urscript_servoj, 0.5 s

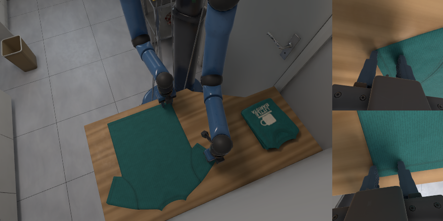R joints -55 5 100 0 -105 2, 301 98 18, 0 0 -100, 79 -61 0, 37. L joints 31 12 91 0 -102 21, 449 438 19, 0 0 -100, 79 -61 0, 37. Torso joints 692. Base. Camera 722 388 987, -35 -25 -90, -51 86 -4
servoj([-0.9555, 0.0847, 1.7413, 0.0015, -1.8276, 0.0410]) # right
rq_move(155) # right
servoj([0.5431, 0.2110, 1.5797, -0.0011, -1.7886, 0.3694]) # left
rq_move(155) # left
set_torso([0.692])
set_base([0.000, 0.000, 0.0000])

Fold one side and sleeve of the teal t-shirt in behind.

servoj([-0.9551, 0.0850, 1.7308, 0.0016, -1.8185, 0.0406]) # right
rq_move(170) # right
servoj([0.5432, 0.2112, 1.5700, -0.0010, -1.7790, 0.3694]) # left
set_base([0.000, 0.000, 0.0002])
